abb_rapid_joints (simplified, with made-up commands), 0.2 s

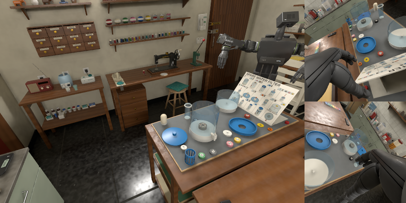R joints 124 58 -116 84 -89 61 -153, 611 -355 1133, 1 0 -100, 100 0 1, 81, tips 13 -10 103, 18 89 104, 3 90 105, -11 90 102, -24 88 86. L joints 100 30 -87 67 96 -69 18, 642 118 1101, -20 -12 -97, -91 39 13, 72, tips 13 3 105, 20 -82 106, 5 -82 106, -9 -34 55, -18 -33 50. Torso joints 722. Base. Camera 1971 -167 1570, -70 -49 -52, -54 84 -7
T_ROB_R: MoveAbsJ [123.7,57.7,-115.7,84.1,-89.2,60.9,-153.4], v10, fine, tool0;
T_ROB_R: g_MoveTo 80.6;
T_ROB_R: Set_thumb [12.5,-10.4,103.3];
T_ROB_R: Set_index [17.7,89.0,104.3];
T_ROB_R: Set_middle [3.3,89.6,105.3];
T_ROB_R: Set_ring [-10.5,89.9,102.2];
T_ROB_R: Set_little [-23.7,87.8,85.8];
T_ROB_L: MoveAbsJ [99.8,30.3,-87.2,67.2,96.4,-69.4,18.2], v10, fine, tool0;
T_ROB_L: g_MoveTo 71.7;
T_ROB_L: Set_thumb [12.7,2.8,104.8];
T_ROB_L: Set_index [20.1,-81.5,105.5];
T_ROB_L: Set_middle [5.4,-81.5,105.5];
T_ROB_L: Set_ring [-8.7,-34.3,55.4];
T_ROB_L: Set_little [-17.6,-33.0,49.9];
Set_torso [721.9];
Set_base [0.0,0.0,0.0];

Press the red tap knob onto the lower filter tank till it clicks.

T_ROB_R: MoveAbsJ [123.8,58.0,-115.7,84.2,-89.1,60.9,-153.6], v80, fine, tool0;
T_ROB_L: MoveAbsJ [99.9,30.3,-87.2,67.5,96.3,-69.4,18.5], v150, fine, tool0;
T_ROB_L: Set_thumb [12.7,3.7,104.8];
T_ROB_L: Set_index [20.0,-81.1,105.5];
T_ROB_L: Set_middle [5.4,-81.7,105.5];
T_ROB_L: Set_little [-17.8,-33.0,49.8];
Set_base [15.3,42.3,-3.2];
